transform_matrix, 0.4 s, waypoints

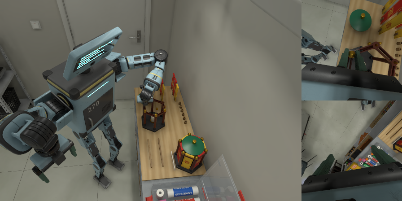R 378 -453 593, 0 0 -100, 0 100 0, 110. L 238 290 209, -32 38 -86, 77 64 0, 19. Base. Camera 801 -552 1273, -36 60 -72, 83 55 4
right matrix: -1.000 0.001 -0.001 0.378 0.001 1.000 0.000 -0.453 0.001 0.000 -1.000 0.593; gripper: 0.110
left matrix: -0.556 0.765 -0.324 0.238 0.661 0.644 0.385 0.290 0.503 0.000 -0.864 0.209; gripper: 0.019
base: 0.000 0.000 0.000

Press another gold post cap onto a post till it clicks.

right matrix: -1.000 -0.001 0.000 0.379 -0.001 1.000 0.000 -0.453 0.000 0.000 -1.000 0.593
left matrix: -0.560 0.762 -0.324 0.238 0.662 0.647 0.377 0.290 0.497 -0.004 -0.868 0.205; gripper: 0.038
